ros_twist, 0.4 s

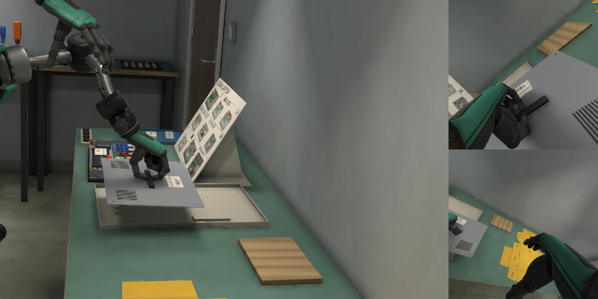R 438 -195 443, 0 0 -100, 100 0 0, 96, tips 15 -12 123, 21 106 124, 4 106 125, -13 107 122, -28 104 102. L 543 123 101, 0 0 -100, -96 -27 0, 3, tips 18 -33 108, 19 -57 109, 6 -45 63, -10 -43 56, -22 -42 51. Base. Camera 792 -1466 658, -4 96 -27, 99 6 8

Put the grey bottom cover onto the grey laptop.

right_twist: {linear: {x: 0.000, y: 0.000, z: 0.000}, angular: {x: 0.00, y: 0.00, z: 0.00}}
right_gripper: {position: 0.096}
right_thumb: {thumb_x: 0.000, thumb_y: 0.000, thumb_z: 0.000}
right_index: {index_x: 0.000, index_y: 0.000, index_z: 0.000}
right_middle: {middle_x: 0.000, middle_y: 0.000, middle_z: 0.000}
right_ring: {ring_x: 0.000, ring_y: 0.000, ring_z: 0.000}
right_little: {little_x: 0.000, little_y: 0.000, little_z: 0.000}
left_twist: {linear: {x: 0.000, y: 0.000, z: 0.000}, angular: {x: 0.00, y: 0.00, z: 0.00}}
left_gripper: {position: 0.000}
left_thumb: {thumb_x: 0.000, thumb_y: 0.000, thumb_z: 0.000}
left_index: {index_x: 0.000, index_y: 0.000, index_z: 0.000}
left_middle: {middle_x: 0.000, middle_y: 0.000, middle_z: 0.000}
left_ring: {ring_x: 0.000, ring_y: 0.000, ring_z: 0.000}
left_little: {little_x: 0.000, little_y: 0.000, little_z: 0.000}
cmd_vel: {linear: {x: -0.117, y: 0.206}, angular: {z: 0.000}}
